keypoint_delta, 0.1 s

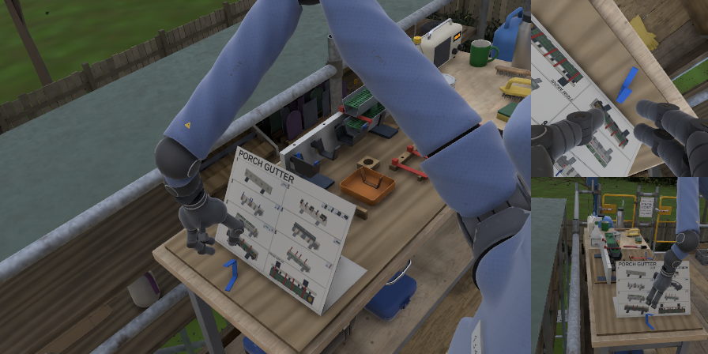R -225 868 878, 12 97 22, -99 13 -2, 34, tips 0 -29 176, 15 28 178, -15 28 178. Base. Camera 1050, -8 61 79, 99 13 0

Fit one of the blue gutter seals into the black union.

R497544491508492517499495518t500499500i500500500m500499500 B500500500
